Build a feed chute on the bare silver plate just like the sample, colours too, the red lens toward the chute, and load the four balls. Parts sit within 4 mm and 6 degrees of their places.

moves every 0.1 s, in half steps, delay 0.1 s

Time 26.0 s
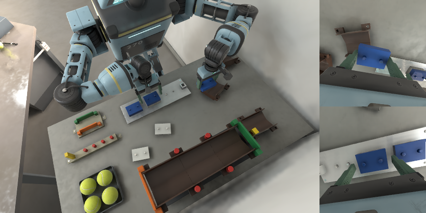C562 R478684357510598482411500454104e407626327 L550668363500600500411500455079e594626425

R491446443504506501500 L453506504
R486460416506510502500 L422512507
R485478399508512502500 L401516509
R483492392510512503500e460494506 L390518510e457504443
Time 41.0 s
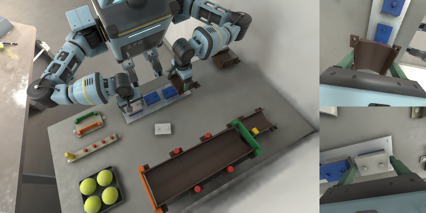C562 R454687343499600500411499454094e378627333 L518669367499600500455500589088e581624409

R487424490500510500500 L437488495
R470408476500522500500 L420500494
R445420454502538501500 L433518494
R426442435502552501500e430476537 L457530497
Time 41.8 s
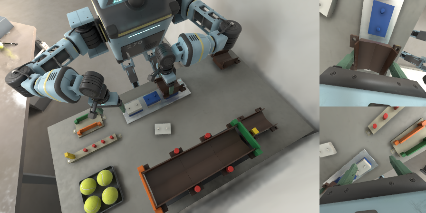C562 R434664325500600501400500504094e360619343 L500673366499600500455500589088e569626399

R408500419499562502500
R408500419500562500500
R408500419500562500500
R408500419500562500500e486496510 L500500500
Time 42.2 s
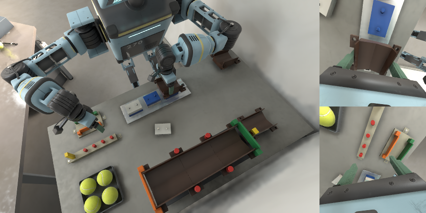C562 R411663305500600501416500554094e350621351 L500673366499600500455500589088e570626399

R411504418497562501500
R412508418497558501500
R419518424499544502500
R428526436499528502500 L500498500
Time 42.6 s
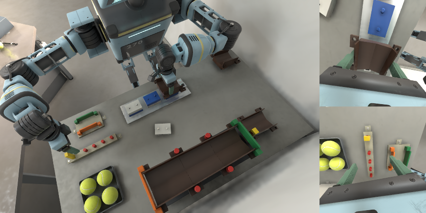C562 R392665288501600501447499585094e350621350 L500674366499600500455500589088e570626399

R458532460497512501500
R486534483
R501520498
R502506501500500500500
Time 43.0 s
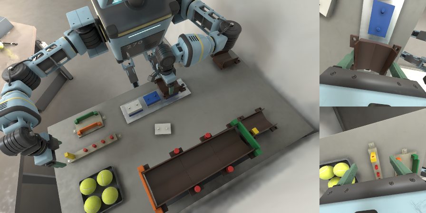C562 R384671280500600501455499589094e351623350 L500674366499600500455500589088e570626399

hold
hold
hold
R500500500500500500460 L500500500
R500500500500500500460 L500504500
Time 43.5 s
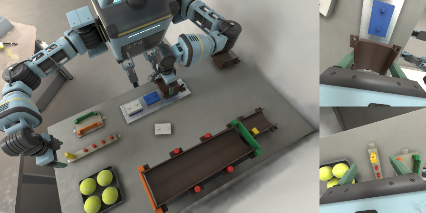C562 R384671280500600501455499589094e351623349 L500674366499600500455500589088e570626399

R500500500500500500460 L500508500
R502500501500500500460 L500510500
L500510500
R500500500 L500510500
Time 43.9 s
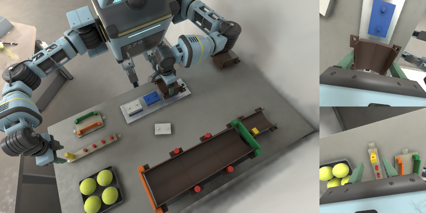C562 R384671280500600501455499589047e351623349 L500675366499600500455500589088e570627399

L500510500
L500510500
L500510500
L500508500
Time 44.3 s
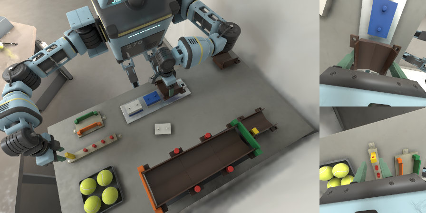C562 R384671280500600501455499589035e351623349 L500678366499600500455500589088e570629399

L500506500
hold
hold
R501516503 L500504500502498501522
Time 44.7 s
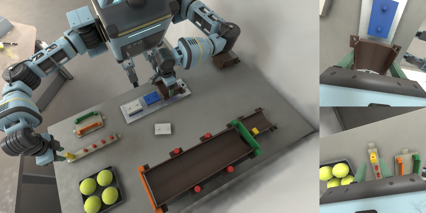C562 R384671281500600501455499589035e351623349 L500679366500600499455501589088e569629399

R503532503 L500500500
R501538503 L500498500499500502500
R501534503
R500526500 L500500500
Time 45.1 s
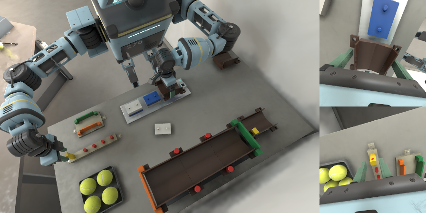C562 R385678281500600501455499589035e351624350 L500679366499600499454500589110e570629399

R500520500
hold
hold
R500500500
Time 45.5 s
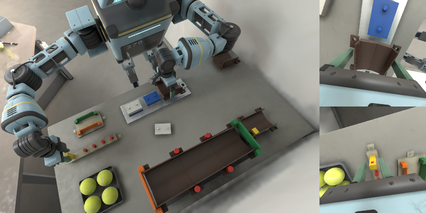C562 R385681281500600501455499589035e351625350 L500679365499600499454500589110e570629399

hold
hold
R500500500500500500464
hold
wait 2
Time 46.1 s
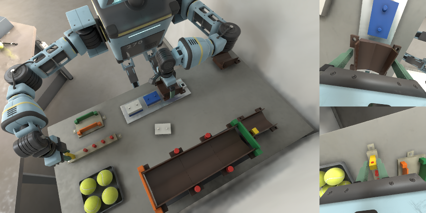C562 R385681281500600501455499589017e351625350 L500679366499600499454500589110e570629399

hold
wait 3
R500482500 L500476500
R500464500 L504452499
R500452500 L524436497
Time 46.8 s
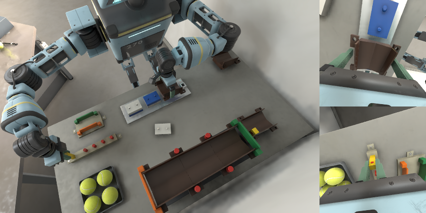C562 R385679281500600501455499589016e351624350 L500675365499600499454500589110e570626399

R502444501e501478498 L552436493
R509422505e505476497 L585454491
R517404512e506478494 L608478490500502500500
R532400525e511476493 L619492489
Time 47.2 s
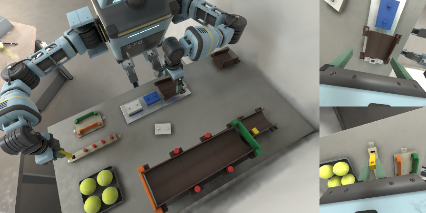C562 R386664282500600500455500589016e351620349 L514664364499600499455500589110e580622407

R549404536 L621496488503502499500
R569422549 L619500487501504498500
R585444558 L619502487
R593468565 L619500487500502500500
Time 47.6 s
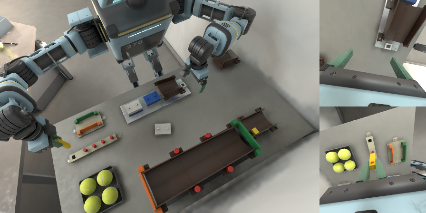C562 R398645290500600500455500590016e354616348 L540663362499600500457500590110e591623421

R598486568 L619500487e529496547
R598498568503498499500e524488482 L619500487501502498500e523494541
R600500569e529484480 L620500485e517496533
R602500570e537482476 L620500485498502499500
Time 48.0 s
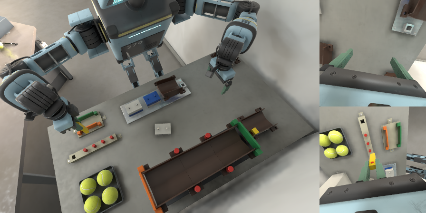C562 R419642305500600500455500589016e359613344 L566663359499600500458500591110e596622429

R601504571 L619502487500502500500
R602500570 L619502487501502498500
R600502569 L617506486499502497500
R600502569 L609514488498502499500
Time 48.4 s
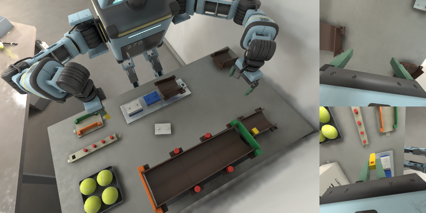C562 R440642320500600500455500589016e371610337 L592663356499600500459499591110e597622432

R599500571 L593522489
R599500571e588476473 L561526492
R600500569e593472479 L531526495
R598500568e597474484 L509516497
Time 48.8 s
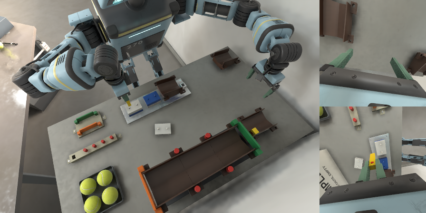C562 R459642334500600500455500589016e385607332 L609667355499600500460500592110e596623430

R598500568 L503506499
R597500570
R599500571
R600500569 L498500499
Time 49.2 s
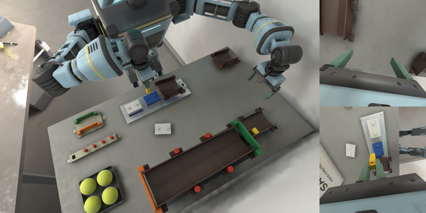C562 R483642351500600500455500589016e414601330 L611669355500600500460500592110e596624430

R598502568e609482521
R598508568e606484529
R596518568e604494535
R589538563e596510534
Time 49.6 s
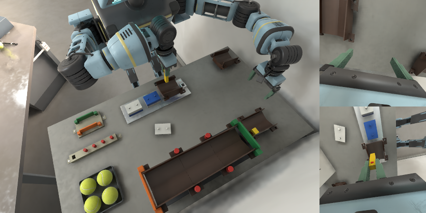C562 R505643366500600500455500589016e438598336 L610669354500600500460500592110e596624430

R579560554e586522533
R563582541
R542598528
R521586513
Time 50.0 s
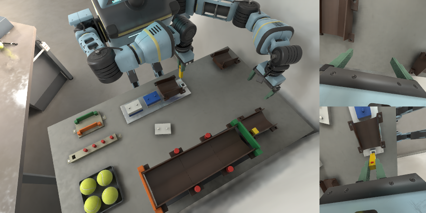C562 R520658377500600500455500589016e453606342 L610669355500600500460500592110e596624430

R508566502
R502542501
R500524500
hold
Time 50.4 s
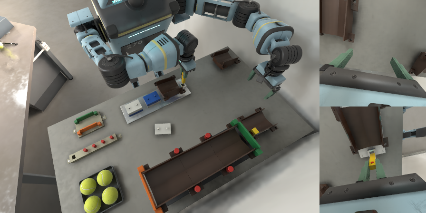C562 R522670378501600500455500589016e454611342 L610669354500600500460500592110e596624430

R498502499502500501500
R500500500
hold
hold
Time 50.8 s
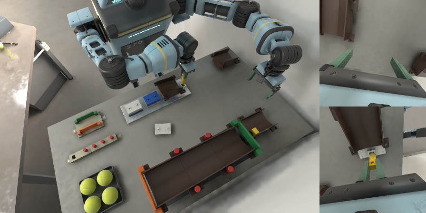C562 R522671378500600501455499589016e454612342 L610669354500600500460500592110e596624430

hold
R498502499
R499504496
R500508494
R500508494500502500500
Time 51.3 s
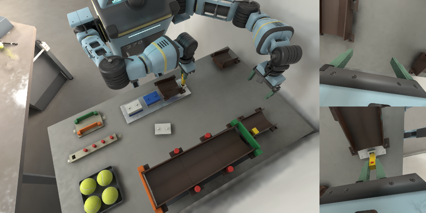C562 R522672378500600501455499589016e454612341 L610669354500600500460500592110e596624430

R499508496
R499508497
R500510500
R500510500
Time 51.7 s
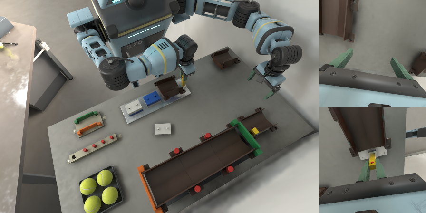C562 R522674377501600501455499589016e454613341 L610669354500600500460500592110e596624430

R500510500
R500510500
R500512500
R500512500
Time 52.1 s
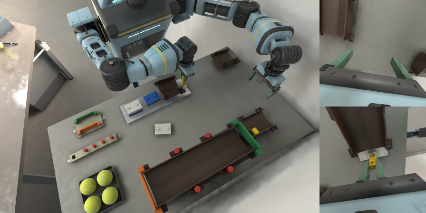C562 R522677377500600501455499589016e454615341 L610669354500600500460500592110e596624430

R500510500
R500508500
R500510500
R500510500
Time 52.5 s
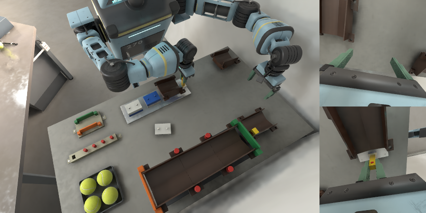C562 R522679377500600501455499589016e454616341 L610669354500600500460500592110e596624430

R500508500
hold
hold
R500506500500500500515 L492486487
R500502500 L478472470
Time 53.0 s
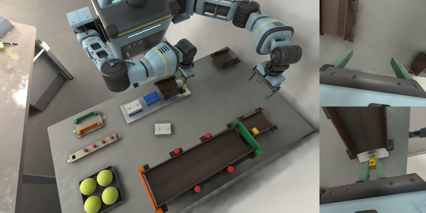C562 R522679377500600500455500589025e454616341 L610668354500600500460500592110e596623429

L458474445500502500500
L444488426
L438502418
R500496500 L442512423
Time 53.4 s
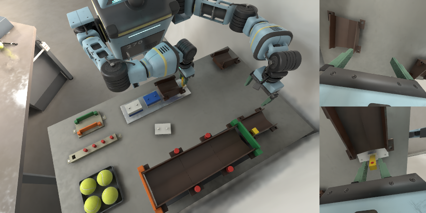C562 R522679377500600501455500589031e454616341 L599665339499600500461500592110e586621414

R500478500 L460522448
R497458497500498500500 L477526472
R483442482500490500500 L493516489
R464438461500478500500
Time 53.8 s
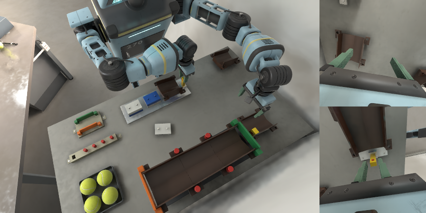C562 R520671376500600501452500588031e452612340 L593669331499600500461500592110e579622407

R446452437500462500500
R432472424500448500500
R427488419500444500500e411502464 L500502500
R427494419498442499500e411504470
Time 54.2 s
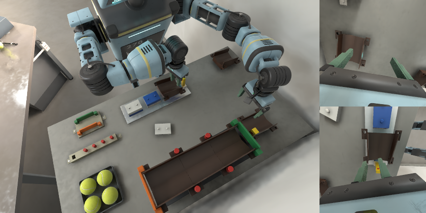C562 R509664362501600501429500570031e440610334 L593669331500600500461500592110e579622407

R427502419497440501500e412508474
R425510418499440502500
R429518419499442502500
R432530422498444499500
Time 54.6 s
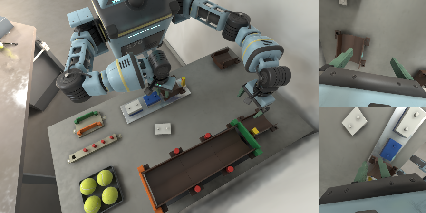C562 R491665342500600501404500528031e415614328 L593669331500600500461500592110e579622407

R444550438498450499500
R459562456499460502500
R479554474499478502500
R493538489500492500500
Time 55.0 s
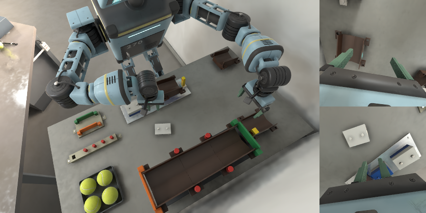C562 R482677332500600501400500499031e405621327 L593670331499600500461500592110e579623407

R499518497
hold
hold
B501500500
B510500500
